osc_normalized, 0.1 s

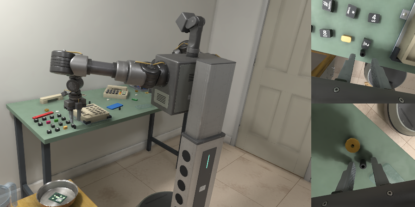R 532 -159 19, 0 0 -100, -87 50 0, 33. L 395 488 55, 0 0 -100, 18 -98 0, 33. Base. Camera -901 975 692, 73 -59 -35, -59 -80 10

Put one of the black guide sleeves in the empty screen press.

[0.000, 0.000, 0.000, 0.000, 0.000, 0.000, 0.85, 0.000, 0.000, 0.000, 0.000, 0.000, 0.000, 0.40, 0.000, 0.000, 0.000]
